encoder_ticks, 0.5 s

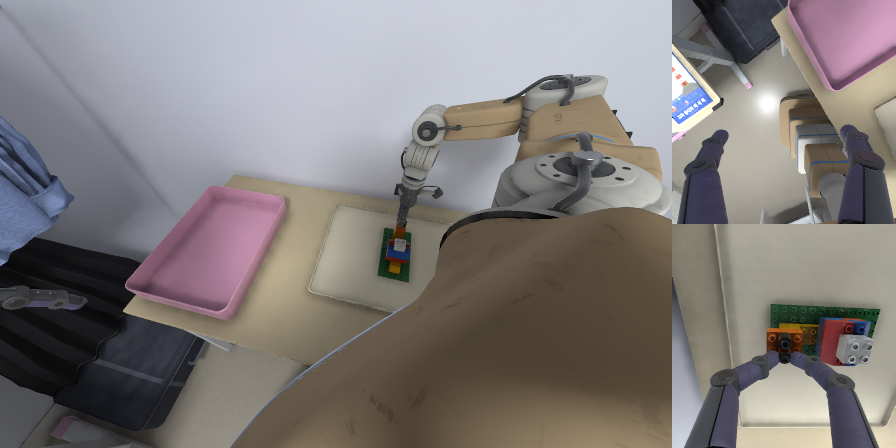R joints 75 84 -97 100 -68 -4 -16, 256 -532 837, -2 2 -100, -52 86 3, 10, tips 0 -13 145, 0 14 145. L joints 125 20 -108 94 -83 31 -109, 400 194 1090, 0 0 -100, 0 -100 0, 126, tips 0 75 146, 0 -74 147. Torso joints 527. Base. Head -45 51. Camera 73 -56 1390, 44 -44 -78, -71 -71 0
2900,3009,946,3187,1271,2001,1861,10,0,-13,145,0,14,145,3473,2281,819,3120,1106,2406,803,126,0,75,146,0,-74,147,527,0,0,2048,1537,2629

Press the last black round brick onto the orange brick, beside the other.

2890,3004,941,3180,1287,1998,1858,0,0,0,140,0,-5,137,3473,2281,818,3119,1106,2407,803,126,0,75,146,0,-74,147,527,0,0,2048,1537,2629
